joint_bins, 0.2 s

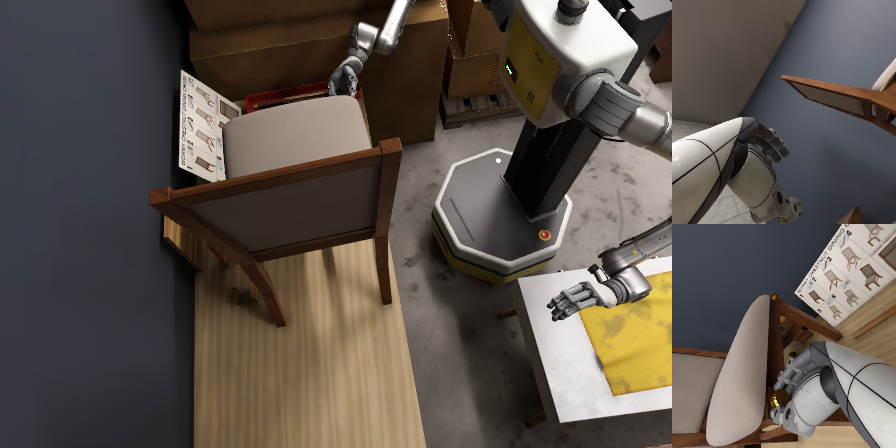R joints 10 69 -32 127 49 -10 123, 566 -216 398, 16 99 2, 90 -14 -42, 19, tips 16 32 134, 26 66 135, 8 68 135, -11 47 60. L joints -55 46 12 120 46 45 -8, 314 577 345, 96 13 -27, -28 12 -95, 59, tips 12 -13 134, 25 -89 135, 6 -89 135, -11 -89 131. Torso joints 684. Base. Camera 825 748 1598, -6 -44 -90, -93 34 -10

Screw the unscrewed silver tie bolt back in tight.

169 159 93 133 192 119 143 11 128 128 128 128 128 128 128 129 128 128 128 128 128 128 128 128 128 128 128 147 128 128 128 128 128 128 128 128 128 128 128 128 128 128 128 128
